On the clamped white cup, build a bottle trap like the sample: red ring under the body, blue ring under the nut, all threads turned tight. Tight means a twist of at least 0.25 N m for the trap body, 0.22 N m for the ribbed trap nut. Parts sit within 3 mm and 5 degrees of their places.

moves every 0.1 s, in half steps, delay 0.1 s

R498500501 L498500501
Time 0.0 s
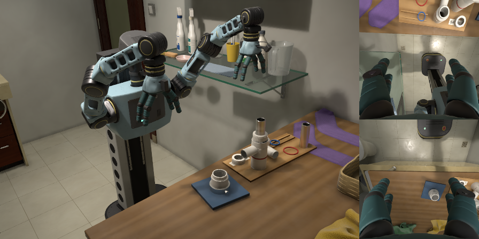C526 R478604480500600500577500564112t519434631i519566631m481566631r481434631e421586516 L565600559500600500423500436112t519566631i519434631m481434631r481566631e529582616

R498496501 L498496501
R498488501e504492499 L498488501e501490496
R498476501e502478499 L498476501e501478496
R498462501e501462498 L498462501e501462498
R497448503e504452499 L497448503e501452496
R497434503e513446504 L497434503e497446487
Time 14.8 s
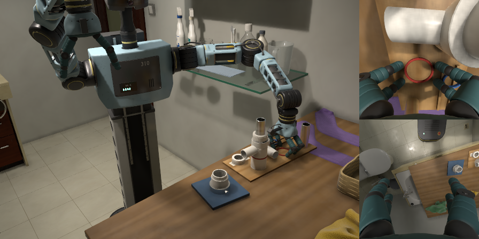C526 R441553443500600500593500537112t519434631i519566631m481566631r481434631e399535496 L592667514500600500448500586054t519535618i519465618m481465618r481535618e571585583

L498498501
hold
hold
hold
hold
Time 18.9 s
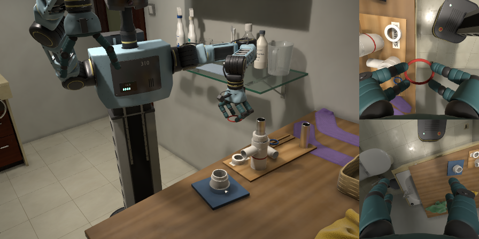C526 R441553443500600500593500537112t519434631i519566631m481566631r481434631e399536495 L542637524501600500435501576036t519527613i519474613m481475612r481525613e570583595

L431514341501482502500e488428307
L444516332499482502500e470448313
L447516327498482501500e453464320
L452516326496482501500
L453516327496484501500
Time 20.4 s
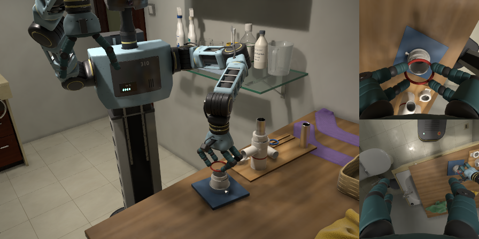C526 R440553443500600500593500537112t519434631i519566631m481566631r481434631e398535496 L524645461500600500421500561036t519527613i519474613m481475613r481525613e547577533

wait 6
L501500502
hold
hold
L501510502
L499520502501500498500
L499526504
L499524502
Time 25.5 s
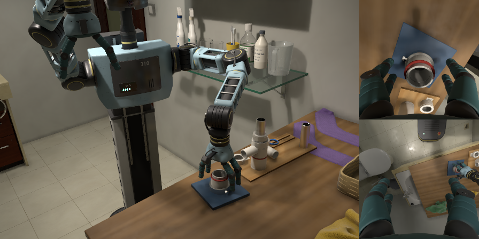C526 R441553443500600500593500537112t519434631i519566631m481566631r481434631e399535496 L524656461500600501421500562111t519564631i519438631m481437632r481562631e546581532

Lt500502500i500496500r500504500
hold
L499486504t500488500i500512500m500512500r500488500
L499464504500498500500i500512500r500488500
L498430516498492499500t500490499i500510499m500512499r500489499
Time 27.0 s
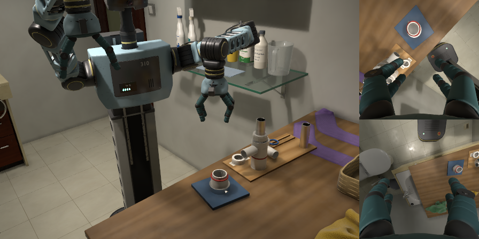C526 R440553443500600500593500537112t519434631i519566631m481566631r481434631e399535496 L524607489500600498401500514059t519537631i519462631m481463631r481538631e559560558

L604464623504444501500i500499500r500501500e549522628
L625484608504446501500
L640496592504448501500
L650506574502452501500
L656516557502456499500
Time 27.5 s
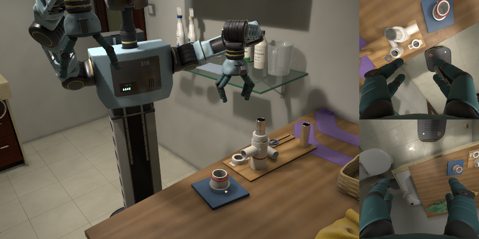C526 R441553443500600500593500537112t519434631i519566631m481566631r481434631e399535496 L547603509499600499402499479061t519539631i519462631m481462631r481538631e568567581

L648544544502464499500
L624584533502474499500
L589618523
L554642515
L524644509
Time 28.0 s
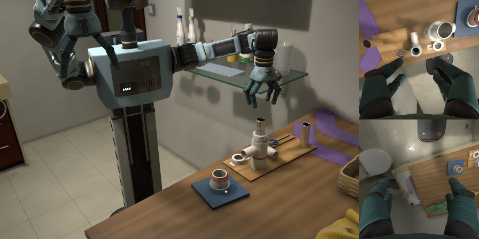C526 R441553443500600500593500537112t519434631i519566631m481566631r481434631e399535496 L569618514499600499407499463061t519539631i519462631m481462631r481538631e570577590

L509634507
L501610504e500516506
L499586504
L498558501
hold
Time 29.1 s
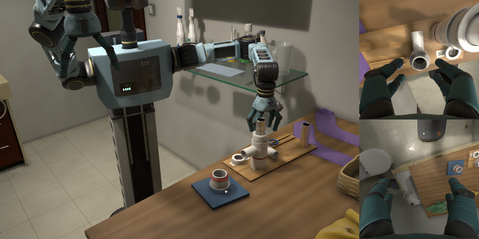C526 R441553443500600500593500537112t519434631i519566631m481566631r481434631e399535496 L571640515500600499407499463061t519539631i519462631m481462631r481538631e570581592

hold
hold
L496496501
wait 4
L496514499501498498500
L497530497
L497546497
L497552497
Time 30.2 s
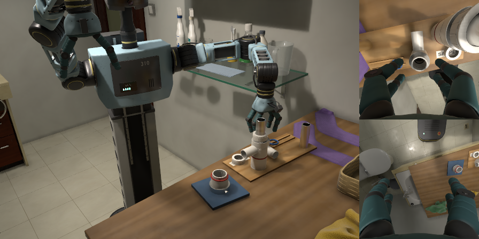C526 R441553443500600500593500537112t519434631i519566631m481566631r481434631e399535496 L571643515500600500407500462061t519539631i519462631m481462631r481538631e570581591

L498550501
L498540501500500500500
L498526501
hold
hold
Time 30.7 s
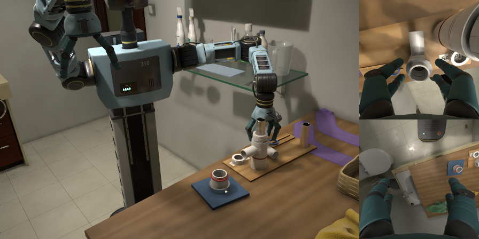C526 R441553443500600500593500537112t519434631i519566631m481566631r481434631e399535496 L571651514500600500407500462061t519539631i519462631m481462631r481538631e570582590

Lt500494500i500506500m500506500r500494500
Lt500488500i500512500m500512500r500488500
Lt500488500i500512500m500512500r500488500
Lt500496499i500506499m500506499r500494499
Lt500490498i500517496m500517496r500483496
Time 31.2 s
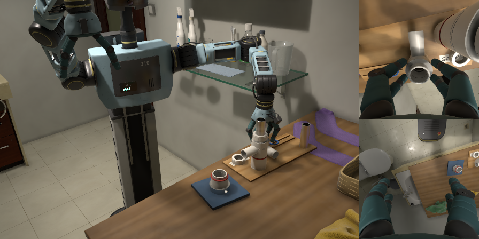C526 R441553443500600500593500537112t519434631i519566631m481566631r481434631e399535496 L570651514500600500407500462041t519528631i519471631m481471631r481529631e570582590

Lt500481494i500529489m500530489r500470489
Lt500477492i500534486m500535486r500465485
Lt500479493i500531487m500532487r500467487
Lt499482494i500529488m500530488r500470488
Li500528489m500529489r500472489
Lt499484495i500527490m500528490r500473490
Li500526490
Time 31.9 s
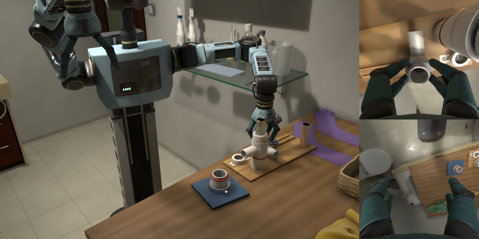C526 R441553443500600500593500537112t519434631i519566631m481566631r481434631e399535496 L571651514500600500407500462036t519526630i519474631m481473631r481527631e570582590

Lm500527490
L498494501
L498474501i500526491r500474491
L498446501
L498406501
L497372503
L498346501
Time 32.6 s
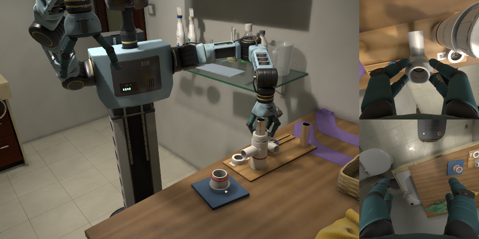C526 R441553443500600500593500537112t519434631i519566631m481566631r481434631e398535496 L571641514500600500407500462036t519526630i519474631m481473631r481527631e570581591

L495334503e496462491
L489328501e495452482
L479328502500498500500
L446344506502482501500
L410370508502460501500
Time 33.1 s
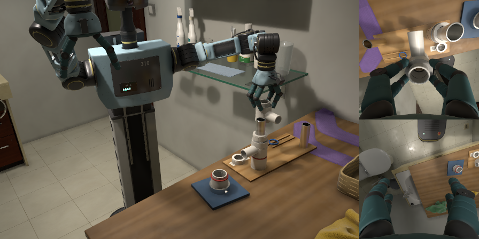C526 R441553443500600500593500537112t519434631i519566631m481566631r481434631e399535496 L568610514500600499408500460036t519526630i519474631m481473631r481527631e569574589

L374412506502430501500
L351450499500406500500
L346478477500386500500e483444449
L354496450500376500500e475434426
L374510423501370502500e466430407
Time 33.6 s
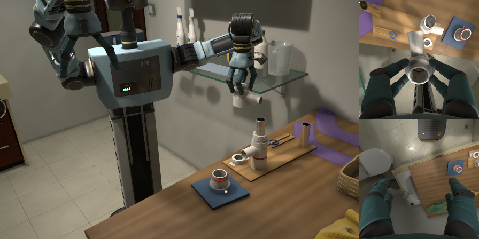C526 R441553443500600500593500537112t519434631i519566631m481566631r481434631e399535496 L544599512501600499444500417036t519526630i519474631m481473631r481527631e567565582

L392524403501370502500e458438392
L412538392499368502500e452450389
L426548386498368501500e448462390
L435558384498368501500e444472391
L440562383496368501500
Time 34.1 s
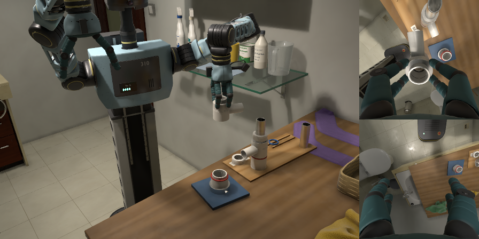C526 R441553443500600500593500537112t519434631i519566631m481566631r481434631e399535496 L527605492500600501526501403036t519526630i519474631m481473631r481527631e558555562

L441566379498368499500
L442568375498368499500t500485496i500525491
L440570373498372499500
L442572373496380499500
L445568385496398499500
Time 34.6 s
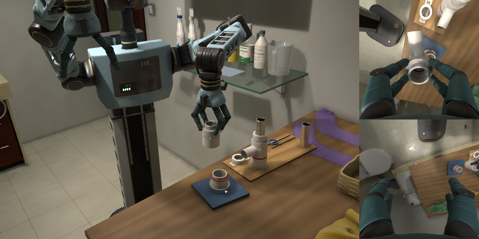C526 R440553443500600500593500537112t519434631i519566631m481566631r481434631e399535496 L517618469500600502589501454036t519526630i519474631m481473631r481527631e544555540

L453564401496416499500
L464554428496438499500
L474544451496456499500
L485530473
hold
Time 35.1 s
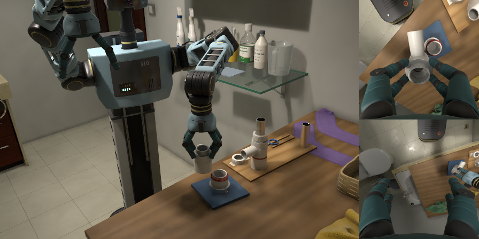C526 R440553443500600500593500537112t519434631i519566631m481566631r481434631e398535496 L510628455500600501600500494036t519526630i519474631m481473631r481527631e532562527

hold
hold
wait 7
L503498505
hold
hold
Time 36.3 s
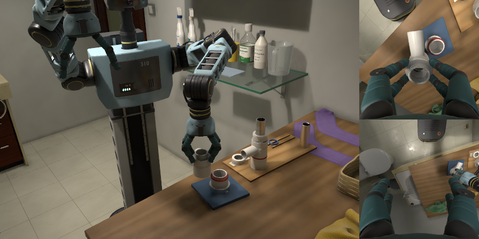C526 R440553443500600500593500537112t519434631i519566631m481566631r481434631e398535496 L510629454500600500600500496036t519526630i519474631m481473631r481527631e532562527

hold
Lt499485496i501525491m501526490r501474491
Li501525491m501526490r501474491
Li501525491m501526490r501474491
L503500505i501525491m501526490r501474491
L516500511i501525491m501526490r501474491
L530502519i501525491m501526491r501474491
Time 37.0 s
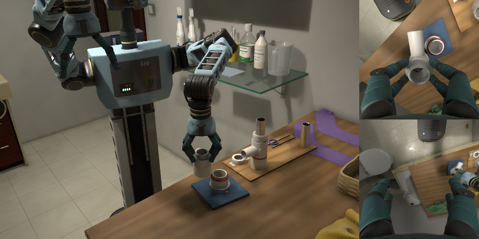C526 R440553443500600500593500537112t519434631i519566631m481566631r481434631e398535496 L511629454500600500600500496037t519526630i519474631m481473631r481527631e532562527

L547504526499498502500i501525491m501526491r501474491
L557506533i501525491m501526490r501474491
L561512534i501525491m501526490r501474491e540494528
L557518533i501525491m501526490r501474491
L543524525i501525491m501526490r501474491
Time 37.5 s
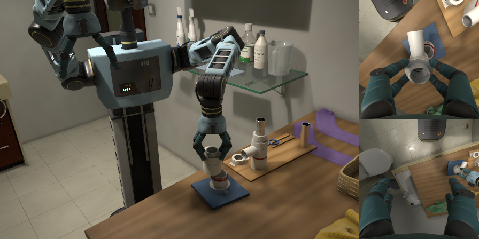C526 R441553443500600500593500537112t519434631i519566631m481566631r481434631e398535496 L520631459500600499600500497037t519526630i519474631m481473631r481527631e540561533

L529524516i501525491m501526490r501474491
L514520510i501525491m501526490r501474491
Li502525491m501526490r501474491
Li502525491m502526490r502474491
Li502525491m502526490r502474491
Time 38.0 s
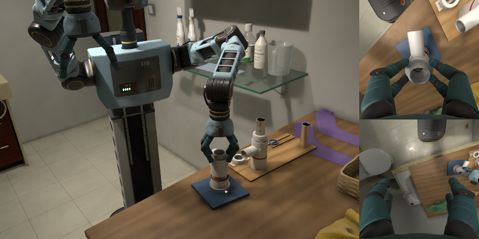C526 R440553443500600500593500537112t519434631i519566631m481566631r481434631e398535496 L524635461500600500600500497037t519526630i519474631m481473631r481527631e542562534

Li502525491m502526490r502474491
Li502525491m502526490r502474491
Li502525491m502526490r502474491
L499502502i502525491m502526490r502474491
L499506502i502525491m502526490r502474491
L501510502i502525491m502526490r502474491
L501510502i502525491m502526490r502474491
L499508502i502525491m502526490r502474491
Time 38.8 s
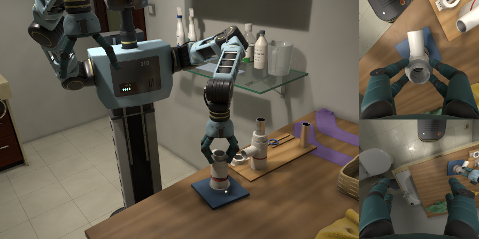C526 R440553443500600500593500537112t519434631i519566631m481566631r481434631e398535496 L524636461500600500600500497037t519526630i519474631m481473631r481527631e542563534

L499498502i502525491m502527490r502474491
Li502525491m502527490r502474491
Li502525491m502527490r502474491
Li502525491m502527490r502474491
Li502525491m502527490r502474491
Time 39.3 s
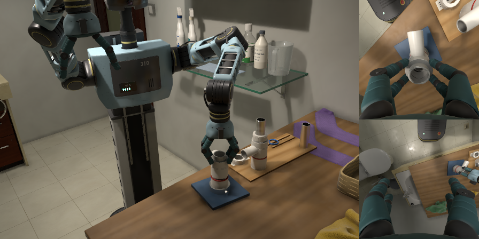C526 R440553443500600500593500537112t519434631i519566631m481566631r481434631e398535496 L524636461500600500600500497037t519526630i519474631m481473631r481527631e542563534

Li502525491m502527490r502474491
L499498502500502500500i502525491m502527490r502474491
L499500502500534500500i502525491m502527490r502474491
L499500502498580499500i502525491m502527490r502474491
L499500502498624499500i502525491m502527490r502474491
L499500502498650499500i502525491m502527490r502474491
L499500502500660500500i502525491m502527490r502474491
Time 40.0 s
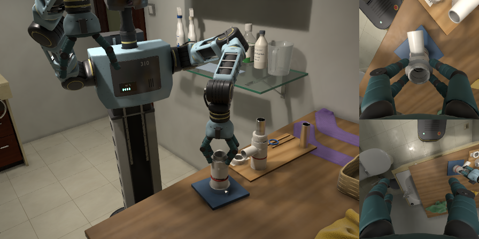C526 R440553443500600500593500537112t519434631i519566631m481566631r481434631e398535496 L524636461500600500586500449037t519526630i519474631m481473631r481527631e544565534

L499500502500664500500i502525491m502527490r502474491
L499500502498666499500i502525491m502527490r502474491e507518498
L499500502498666499500i502525491m502527490r502474491
L499500504498666499500i502525491m502527490r502474491
L499500504498666499500i502525491m502527490r502474491
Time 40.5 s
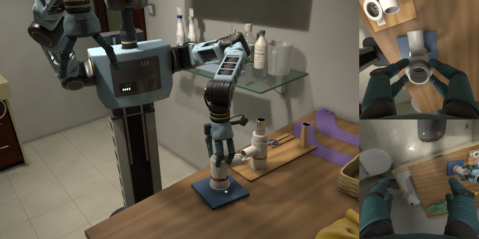C526 R440553443500600500593500537112t519434631i519566631m481566631r481434631e398535496 L524636461500600500507500400037t519526630i519474631m481473631r481527631e545568534

L499500504498666499500t499485496i502525491m502527490r502474491
L499500504498666499500i502525491m502527490r502474491
L499500504498666499500i502525491m502527490r502474491e502514494
L499500504498666499500i502525491m502526490r502474491
L499500504500664500500i502525491m502527490r502474491
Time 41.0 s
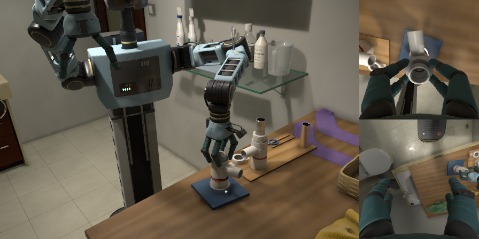C526 R440553443500600500593500537112t519434631i519566631m481566631r481434631e398535496 L524636461500600499415499447037t519526630i519474631m481473630r481527631e547571534

L499500504500664500500i502525491m502526490r502474491
L499500504501666498500i502525491m502526490r502474491
L499500504498666499500i502525491m502526490r502474491
L501500504498666499500i502525491m502527490r502474491
L501500504498666499500t499487496i502523492m502524491r502476492e501512496
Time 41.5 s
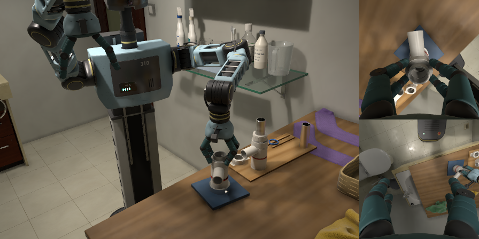C526 R440553443500600500593500537112t519434631i519566631m481566631r481434631e398535496 L524636461500600500413500549037t519526630i519474631m481473630r481527631e548574534

L501500504500666500500t500494498i501510497m501511497r501489497
L501500504501664498500t500501500i500499500m500499500r500501500
L501500502500632500500t500503500i500498500m500498500r500503500
L501500502498584499500t500504500i500496500m500496500r500504500
Lt500504500r500504500
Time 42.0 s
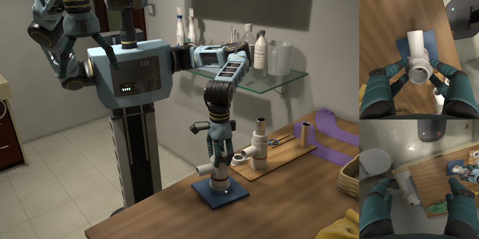C526 R440553443500600500593500537112t519434631i519566631m481566631r481434631e398535496 L524636461500600500500500600044t519529630i519470631m481470631r481530631e548576534

hold
hold
Li500498500m500499500
Lt500501500
L499498502500466500500t500501501m500499501
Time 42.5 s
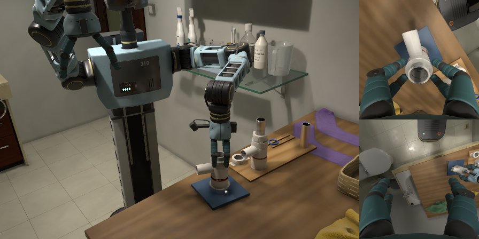C526 R440553443500600500593500537112t519434631i519566631m481566631r481434631e398535496 L524636461499600499507501600049t519532630i519467631m481468630r481533631e548576535

L499498502502420501500
L499498502502376501500e492488498
L497498503502350501500
L497498503500340500500t499501500
L499498502500336500500
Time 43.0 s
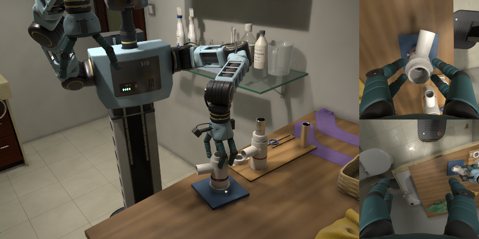C526 R440553443500600500593500537112t519434631i519566631m481566631r481434631e398535496 L524636461500600500440500580050t519533631i519467631m481467631r481533631e547574534

L499500502500336500500
L499500502500334500500
L499498502500334500500e494486500
L499498502500334500500
L499498504500336500500
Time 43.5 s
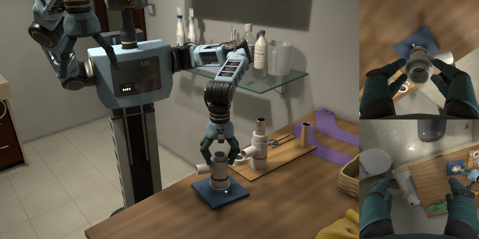C526 R441553443500600500593500537112t519434631i519566631m481566631r481434631e398535496 L524636461500600500401500485051t518534631i519467631m481467631r481533631e547572534

L499498502500336500500
L499498502500336500500
L499500502500334500500e490484497
L499500502500334500500
L499498502499334502500
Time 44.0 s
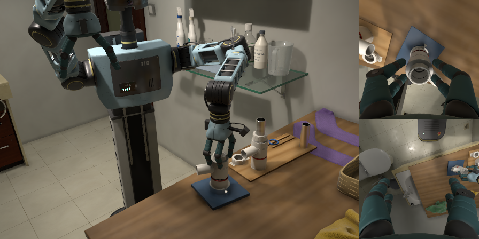C526 R441553443500600500593500537112t519434631i519566631m481566631r481434631e398535496 L524636461500600500466500406051t518534631i519467631m481467631r481533631e546569534

L499498504499334502500
L499498504499334502500
L499498504500336500500e487482496
L499500502502336501500
L498498501502336501500
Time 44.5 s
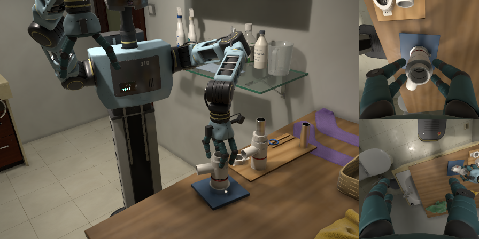C526 R441553443500600500593500537112t519434631i519566631m481566631r481434631e398535496 L524636461500600499566500425051t518534631i519467631m481467631r481533631e544566534

L498498501501334502500
L499498502500334500500
L501498502500334500500
L499498504500334500500e493494496
L499498502499336502500t500498500i500502501m500503500r500498501
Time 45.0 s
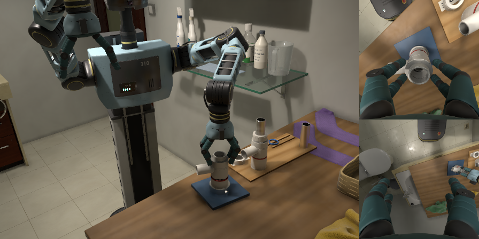C526 R440553443500600500593500537112t519434631i519566631m481566631r481434631e398535496 L524636461500600500597500523051t518534631i519467631m481467631r481533631e542563534

L499498502499364502500t500495500i500505501m500505500r500495501
L499500502499404502500i500505500m500505500r500495500
L499500502500444500500t500495500i500505500m500505500r500495500
Lt500498499m500503499r500497499
Lt500490498i500517496m500517496r500483496
